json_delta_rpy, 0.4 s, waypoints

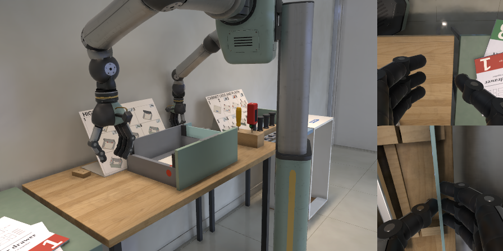R 539 -564 59, 7 -3 -100, 91 -41 7, 0, tips 0 -10 145, 23 7 146, 0 7 147, -23 7 146. L 362 444 240, 1 0 -100, 49 87 0, 36, tips 0 28 145, 23 -26 146, 0 -26 146, -23 -26 146. Base. Camera -106 1171 521, 31 -92 -24, -95 -31 -4

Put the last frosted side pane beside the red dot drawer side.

{"right": {"position": {"x": 0.6, "y": 1.7, "z": 1.0}, "rotation": {"roll": -0.1, "pitch": 0.4, "yaw": 0.6}, "thumb": {"thumb_x": 0.0, "thumb_y": 12.4, "thumb_z": -6.2}, "index": {"index_x": 0.0, "index_y": -5.7, "index_z": -2.1}, "middle": {"middle_x": 0.0, "middle_y": -6.9, "middle_z": -2.7}, "ring": {"ring_x": 0.0, "ring_y": -5.9, "ring_z": -2.3}}, "left": {"position": {"x": 0.0, "y": 0.1, "z": -0.3}, "rotation": {"roll": 0.1, "pitch": -0.1, "yaw": -0.3}, "thumb": {"thumb_x": 0.0, "thumb_y": 0.1, "thumb_z": -0.1}, "index": {"index_x": 0.0, "index_y": -0.1, "index_z": -0.1}, "middle": {"middle_x": 0.0, "middle_y": 0.0, "middle_z": -0.2}, "ring": {"ring_x": 0.0, "ring_y": -0.1, "ring_z": -0.1}}, "base": {"forward": -0.3, "left": 0.0, "turn_left": 0.0}}
